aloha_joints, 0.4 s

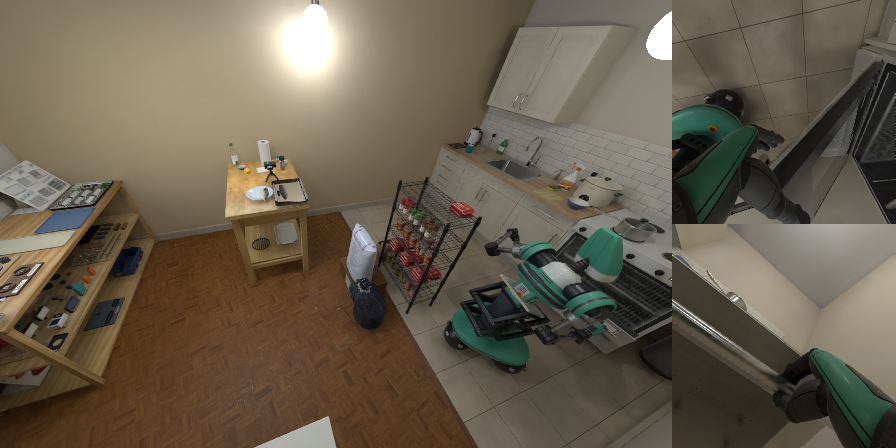R joints 4 2 -3 101 -16 38 17, 561 -140 553, 93 25 -26, 25 7 97, 0, tips 18 41 123, 24 53 125, 7 46 121, -10 43 56, -22 42 51. L joints -1 41 49 98 97 -98 117, 442 460 614, 63 -76 -14, 27 5 96, 96, tips 15 12 123, 21 -104 125, 4 -106 125, -12 -107 121, -28 -104 102. Torso joints 20. Base. Camera -1372 -791 1978, 8 77 -63, 100 -6 5
[-0.014, 0.714, 0.848, 1.715, 1.687, -1.708, 2.045, 1.00, 0.015, 0.012, 0.123, 0.021, -0.104, 0.125, 0.004, -0.106, 0.125, -0.012, -0.107, 0.121, -0.028, -0.104, 0.102, 0.062, 0.040, -0.060, 1.760, -0.281, 0.671, 0.300, 0.00, 0.018, 0.041, 0.123, 0.024, 0.053, 0.125, 0.007, 0.046, 0.121, -0.010, 0.043, 0.056, -0.022, 0.042, 0.051, 0.020, 0.000, 0.000, 0.000]

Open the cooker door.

[-0.021, 0.685, 0.828, 1.792, 1.675, -1.681, 2.092, 1.00, 0.015, 0.012, 0.123, 0.021, -0.106, 0.124, 0.004, -0.106, 0.125, -0.012, -0.107, 0.121, -0.028, -0.104, 0.102, 0.038, 0.046, -0.061, 1.784, -0.273, 0.671, 0.296, 0.00, 0.020, 0.072, 0.106, 0.021, 0.041, 0.120, 0.005, 0.040, 0.117, -0.011, 0.042, 0.056, -0.021, 0.041, 0.052, 0.020, 0.000, 0.000, 0.000]
